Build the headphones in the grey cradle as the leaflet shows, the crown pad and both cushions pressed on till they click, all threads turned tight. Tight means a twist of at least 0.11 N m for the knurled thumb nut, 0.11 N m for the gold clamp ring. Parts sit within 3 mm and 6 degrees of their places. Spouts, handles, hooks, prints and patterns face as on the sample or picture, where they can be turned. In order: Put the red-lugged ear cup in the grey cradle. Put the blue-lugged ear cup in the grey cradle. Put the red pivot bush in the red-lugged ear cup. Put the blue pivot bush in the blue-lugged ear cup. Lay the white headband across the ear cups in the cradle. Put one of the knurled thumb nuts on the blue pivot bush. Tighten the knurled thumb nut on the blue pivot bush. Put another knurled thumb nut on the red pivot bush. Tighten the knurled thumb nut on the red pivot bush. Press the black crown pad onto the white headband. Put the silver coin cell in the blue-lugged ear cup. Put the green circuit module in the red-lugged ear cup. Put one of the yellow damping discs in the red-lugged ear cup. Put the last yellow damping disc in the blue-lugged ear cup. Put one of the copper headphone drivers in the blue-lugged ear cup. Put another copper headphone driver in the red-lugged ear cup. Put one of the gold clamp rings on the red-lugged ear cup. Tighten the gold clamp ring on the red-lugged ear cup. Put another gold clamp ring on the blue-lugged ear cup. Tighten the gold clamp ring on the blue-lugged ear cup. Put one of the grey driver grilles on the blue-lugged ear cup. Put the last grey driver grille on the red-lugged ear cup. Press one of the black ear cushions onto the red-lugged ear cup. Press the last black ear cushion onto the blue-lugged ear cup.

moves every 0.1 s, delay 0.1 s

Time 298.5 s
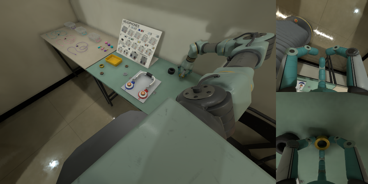C555 R593643391500600500547500412041t500472647i525515647m476514646e606549331 L382597226500600500404500472022t500519633i517490632m483491633e374553158 E459555

Rt500505498i493495497m506497498
Rt500510497i486492495m511494496
Rt500512496i484490493m514492494
hold
hold
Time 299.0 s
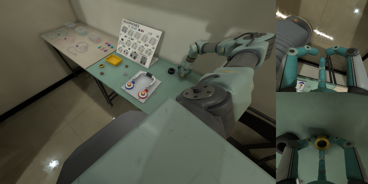C555 R593643391500600500547500412038t500473646i523514646m477513646e606549331 L382597226500600500404500472022t500519633i517490632m483491633e374553158 E459555

R500495498t500508497i491493496m508496497
R499489498
R498479497
R496469495501499501500t500509497i489492495m509494496
